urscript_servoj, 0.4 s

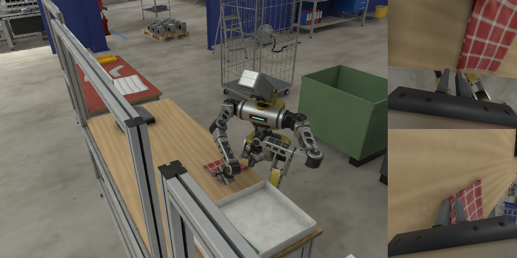R joints 94 -11 -123 46 -71 110 77, 461 -69 829, -30 -60 -74, -33 -67 67, 13. L joints 80 37 -80 126 -87 85 -117, 300 50 868, -11 -23 -97, -43 -87 26, 16. Torso joints 316. Base. Camera 1635 636 1977, -69 -51 -51, -56 82 -6
servoj([1.6366, -0.2007, -2.1459, 0.8014, -1.2443, 1.9273, 1.3525]) # right
rq_move(225) # right
servoj([1.3981, 0.6384, -1.3894, 2.2066, -1.5204, 1.4797, -2.0461]) # left
rq_move(218) # left
set_torso([0.316])
set_base([0.000, 0.000, 0.0000])

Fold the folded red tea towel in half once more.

servoj([1.6421, -0.1981, -2.1298, 0.7976, -1.2449, 1.8959, 1.3536]) # right
set_base([0.000, 0.000, 0.0001])
